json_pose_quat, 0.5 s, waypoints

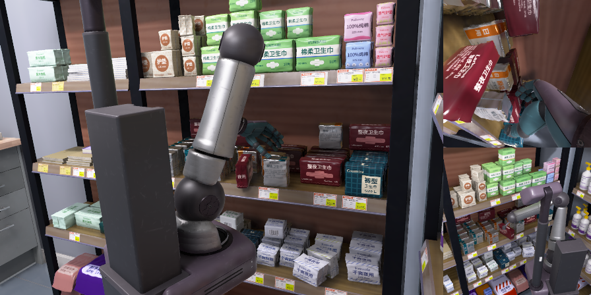R 492 152 1011, 33 -62 -71, 92 37 11, 67, tips 15 6 125, 21 88 125, 4 88 125, -12 88 122, -27 88 109. Base. Camera -391 -607 1330, 64 73 -25, 74 -67 -7
{"arm": {"position": [0.492, 0.152, 1.011], "rotation": [0.340, 0.537, 0.753, -0.170], "gripper": 0.067, "thumb": [0.015, 0.006, 0.125], "index": [0.021, 0.088, 0.125], "middle": [0.004, 0.088, 0.125], "ring": [-0.012, 0.088, 0.122], "little": [-0.027, 0.088, 0.109]}, "base": [0.000, 0.000, 0.000]}

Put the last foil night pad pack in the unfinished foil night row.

{"arm": {"position": [0.493, 0.147, 0.982], "rotation": [0.351, 0.532, 0.749, -0.178], "gripper": 0.068, "thumb": [0.015, 0.005, 0.125], "middle": [0.004, 0.089, 0.125], "little": [-0.028, 0.091, 0.109]}}
